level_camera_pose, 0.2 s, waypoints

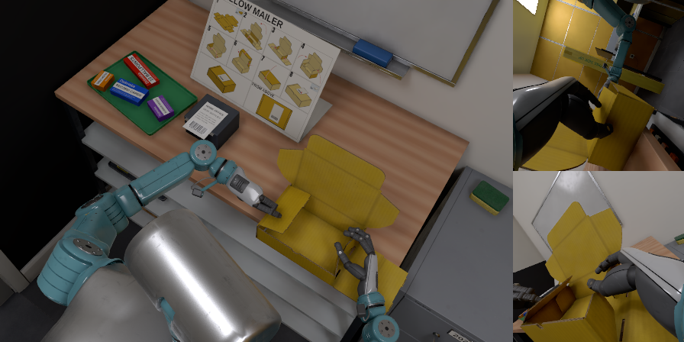R 257 1167 557, -74 11 67, 63 -24 74, 31, tips 25 47 122, 21 84 125, 9 102 124. L 88 1149 646, 67 74 -7, -50 52 69, 25, tips 15 -19 124, 15 -74 125, 6 -43 75. Base. Camera 1991, 4 83 55, 100 -4 0
R564792389426511567563476574031t500500500i500500500m500500500 L522787411567574493450552569025t500500500i500500500m500500500 B500500500

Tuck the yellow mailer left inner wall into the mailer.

R565794389426511567564479574031t499499500m494498500 L522788412567574493449552569024t500501500i500501500
